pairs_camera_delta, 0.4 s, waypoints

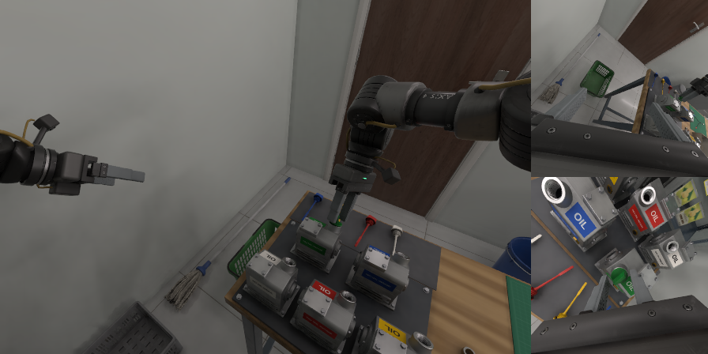R 174 93 561, -28 93 24, -75 -6 -65, 37. L -310 4 509, 53 17 83, 85 -8 -52, 110. Base. Camera 1429, 0 -77 -64

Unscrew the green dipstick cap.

R: position x=+0 y=+0 z=+0 rotation rx=-15.3 ry=+50.8 rz=+13.1 | L: position x=+0 y=+0 z=+0 | base forward=+0 left=+0 turn_left=+0.0
